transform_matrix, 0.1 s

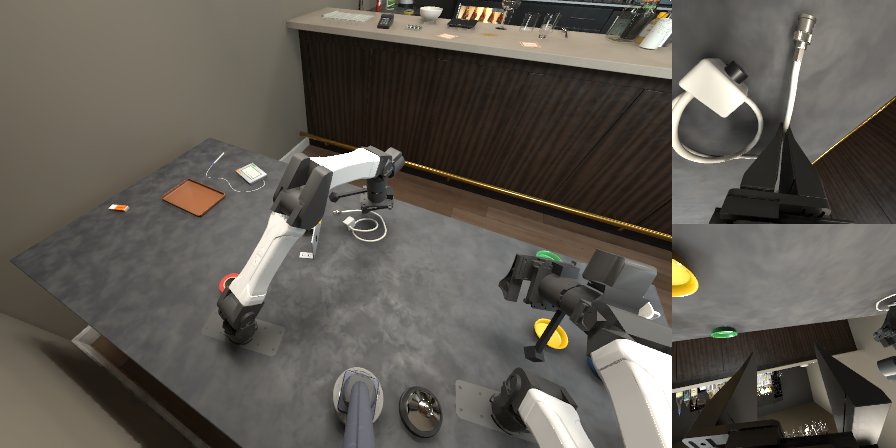R 289 -307 115, 79 11 -61, -11 99 3, 75. L 525 95 22, 26 -8 -96, 95 21 24, 4. Camera -85 21 643, 64 18 -75, 27 -96 0
right matrix: -0.607 -0.112 0.787 0.289 -0.047 0.993 0.105 -0.307 -0.793 0.027 -0.608 0.115; gripper: 0.075
left matrix: -0.179 0.950 0.257 0.525 0.975 0.206 -0.082 0.095 -0.131 0.236 -0.963 0.022; gripper: 0.004

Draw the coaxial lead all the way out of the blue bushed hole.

left matrix: -0.179 0.949 0.261 0.522 0.966 0.220 -0.139 0.065 -0.189 0.227 -0.955 0.022; gripper: 0.000
